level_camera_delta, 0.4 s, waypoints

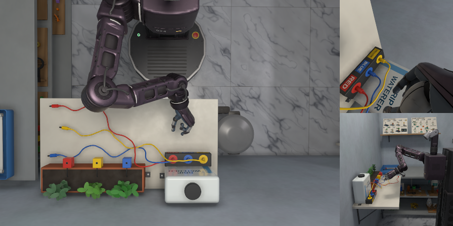R 55 1026 -89, -42 48 -77, 91 14 -40, 14, tips 13 21 104, 13 58 105, 6 37 63, -8 34 55, -18 33 50. Base. Camera 1207, 2 100 -2, 100 -2 0

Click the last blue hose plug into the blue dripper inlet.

R351519492505529488504t500497500i500503500m500500500r500500500l500500499 B500500500
